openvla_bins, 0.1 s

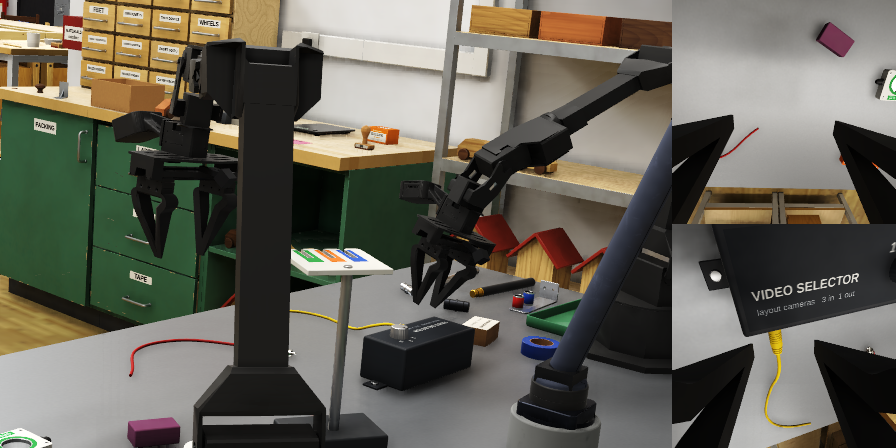R 125 99 1543, -43 89 16, -62 -17 -77, 40. L -178 24 1265, -16 98 14, -58 3 -81, 66. Camera 479, 9 -98 -20

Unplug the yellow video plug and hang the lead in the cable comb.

127 128 128 128 128 129 139 128 128 128 128 128 128 255
